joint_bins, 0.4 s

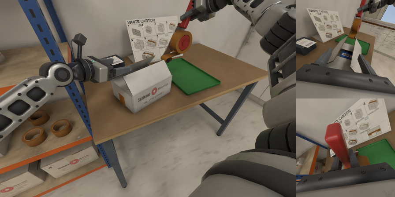R joints 110 66 -95 40 -57 56 -15, 603 -597 314, 86 14 -49, -8 -91 -41, 22. L joints 70 5 -68 75 80 -29 161, 542 -203 206, 32 -91 -26, -95 -31 -6, 81. Torso joints 326. Base. Head -34 41. Camera 110 -48 427, 62 -42 -66, -56 -83 0

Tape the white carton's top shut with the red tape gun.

126 138 131 158 123 123 93 0 130 104 126 96 138 136 120 187 127 128 128 128 128 128
